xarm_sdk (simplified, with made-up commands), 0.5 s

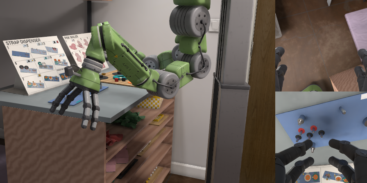R 576 -300 102, 32 -13 -94, 40 91 1, 28, tips 18 -22 147, 18 22 147, -18 22 147, -18 -22 147. L 425 541 133, 30 29 -91, 82 -57 8, 126, tips 18 74 147, 18 -74 147, -18 -74 147, -18 74 147. Base. Camera 144 1447 449, 9 -97 -24, -99 -10 3
right.set_servo_cartesian([575.9, -300.3, 102.3, 179.4, 20.1, 156.0])
right.set_gripper_position(189)
right.move_thumb(18.5, -22.3, 146.9)
right.move_index(18.4, 21.7, 146.8)
right.move_middle(-18.4, 21.6, 146.6)
right.move_ring(-18.4, -21.9, 146.6)
left.set_servo_cartesian([425.1, 541.2, 132.8, 174.8, -24.3, 57.1])
left.set_gripper_position(850)
left.move_thumb(18.4, 74.0, 146.6)
left.move_index(18.4, -74.1, 146.5)
left.move_middle(-18.4, -74.1, 146.5)
left.move_ring(-18.4, 74.1, 146.5)
base.move(0.0, 0.0, 0.0)

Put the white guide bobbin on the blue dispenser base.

right.set_servo_cartesian([525.5, -412.8, 98.4, 180.0, 20.2, 136.3])
right.set_gripper_position(194)
right.move_thumb(18.5, -22.7, 147.0)
right.move_index(18.4, 22.7, 147.0)
right.move_middle(-18.4, 22.4, 146.8)
right.move_ring(-18.4, -22.7, 146.8)
base.move(0.0, -0.1, 0.0)
